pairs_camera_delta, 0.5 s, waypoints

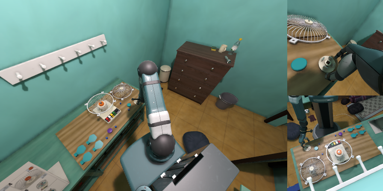R -55 57 1028, -27 59 76, 13 -76 64, 42, tips 15 8 124, 15 86 126, 6 43 74. Base. Camera 1666, 0 -64 -77

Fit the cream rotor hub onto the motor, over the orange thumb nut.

position x=-14 y=+1 z=+30 rotation rx=+0.0 ry=-0.6 rz=-0.6 grip=-1 thumb thumb_x=+0 thumb_y=+3 thumb_z=+0 index index_x=+0 index_y=-2 index_z=+0 middle middle_x=+0 middle_y=+0 middle_z=-1 | base forward=+0 left=+0 turn_left=+0.0
